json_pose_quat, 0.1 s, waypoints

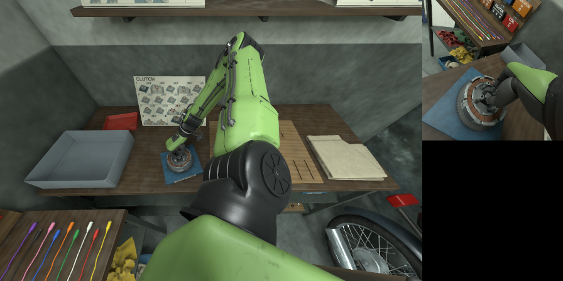R 380 -343 86, 0 1 -100, 68 74 0, 5, tips 15 33 125, 15 62 126, 6 43 74, -10 40 66. Base. Head -66 52. Camera 80 -69 683, 25 -56 -79, -91 -41 0
{"arm": {"position": [0.380, -0.343, 0.086], "rotation": [0.002, -0.363, -0.932, -0.002], "gripper": 0.005, "thumb": [0.015, 0.033, 0.125], "index": [0.015, 0.062, 0.126], "middle": [0.006, 0.043, 0.074], "ring": [-0.010, 0.040, 0.066]}, "base": [0.000, 0.000, 0.000], "head": [-1.153, 0.909]}

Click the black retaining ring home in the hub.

{"arm": {"position": [0.381, -0.343, 0.086], "gripper": 0.018, "thumb": [0.015, 0.020, 0.125], "index": [0.015, 0.074, 0.125]}, "head": [-1.146, 0.909]}
